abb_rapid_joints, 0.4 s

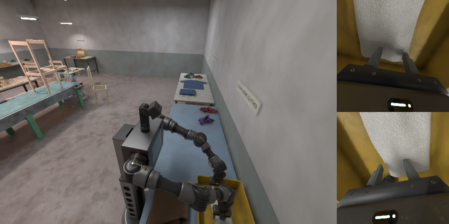R joints 84 8 -120 54 -62 12 46, 625 -176 49, -1 0 -100, 100 7 -1, 56. L joints 82 -9 -122 44 -62 16 -116, 606 35 49, -1 0 -100, -100 -7 1, 56. Torso joints 808. Base. Camera 365 -721 1180, -18 84 -50, 97 22 2
T_ROB_R: MoveAbsJ [83.7,8.1,-119.6,54.0,-61.7,12.5,46.2], vmax, fine, tool0;
T_ROB_R: g_MoveTo 55.6;
T_ROB_L: MoveAbsJ [82.3,-9.5,-122.0,44.0,-62.5,16.2,-116.3], vmax, fine, tool0;
T_ROB_L: g_MoveTo 56.0;
Set_torso [807.6];
Set_base [0.0,0.0,0.0];

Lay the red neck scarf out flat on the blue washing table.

T_ROB_R: MoveAbsJ [90.9,14.3,-114.1,70.0,-68.0,8.9,52.9], vmax, fine, tool0;
T_ROB_L: MoveAbsJ [90.2,-3.9,-114.7,60.9,-68.3,12.3,-108.7], vmax, fine, tool0;
Set_base [0.2,0.0,0.0];
